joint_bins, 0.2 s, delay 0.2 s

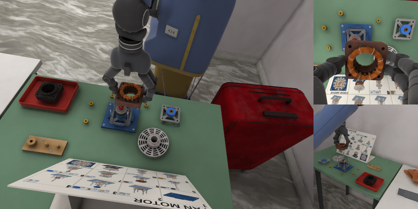R joints 142 27 -118 116 -67 39 77, 629 -79 208, 0 2 -100, -17 99 2, 78, tips 0 -51 177, 15 49 178, -15 49 178. Torso joints 443. Base. Camera 1002 61 688, -60 -7 -80, -29 95 13

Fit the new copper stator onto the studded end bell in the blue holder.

129 130 127 130 128 127 125 106 128 128 128 128 128 128 128 128 128 128 128 128 128
